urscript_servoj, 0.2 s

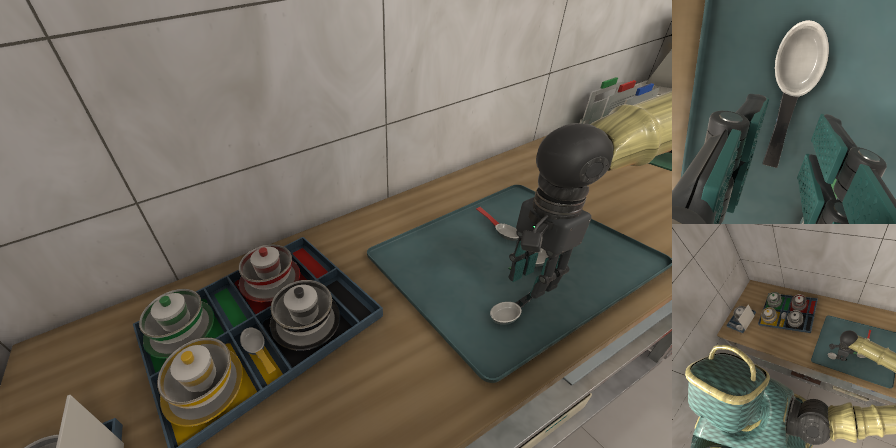R joints 125 77 43 139 85 76 -19, 468 -339 83, 0 0 -100, 98 -20 0, 34. Torso joints 674. Base. Camera 299 163 559, 68 -43 -59, -60 -79 -11
servoj([2.1788, 1.3435, 0.7575, 2.4303, 1.4898, 1.3296, -0.3239])
rq_move(178)
set_torso([0.674])
set_base([0.000, 0.000, 0.0000])

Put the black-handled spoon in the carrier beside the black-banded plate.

servoj([2.1531, 1.3690, 0.7258, 2.4199, 1.4359, 1.3078, -0.3456])
set_base([0.000, 0.000, -0.0003])
